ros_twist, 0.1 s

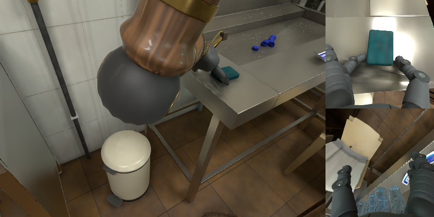R 661 -452 975, 0 0 -100, 0 100 0, 126, tips 0 -75 145, 23 74 147, 0 74 147, -23 74 147. L 432 224 838, 44 -52 -73, -78 -63 -2, 66, tips 0 45 145, 23 -99 133, 0 -39 147, -23 -99 133. Camera -194 294 1231, 71 13 -69, 23 -97 6

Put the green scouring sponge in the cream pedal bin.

right_twist: {linear: {x: 0.000, y: 0.000, z: 0.000}, angular: {x: 0.00, y: 0.00, z: 0.00}}
right_gripper: {position: 0.126}
right_thumb: {thumb_x: 0.000, thumb_y: 0.000, thumb_z: 0.000}
right_index: {index_x: 0.000, index_y: 0.000, index_z: 0.000}
right_middle: {middle_x: 0.000, middle_y: 0.000, middle_z: 0.000}
right_ring: {ring_x: 0.000, ring_y: 0.000, ring_z: 0.000}
left_twist: {linear: {x: 0.000, y: 0.000, z: 0.000}, angular: {x: 0.00, y: 0.00, z: 0.00}}
left_gripper: {position: 0.052}
left_thumb: {thumb_x: 0.000, thumb_y: -0.022, thumb_z: 0.000}
left_index: {index_x: 0.000, index_y: 0.000, index_z: 0.000}
left_middle: {middle_x: 0.000, middle_y: 0.013, middle_z: -0.001}
left_ring: {ring_x: 0.000, ring_y: 0.000, ring_z: 0.000}
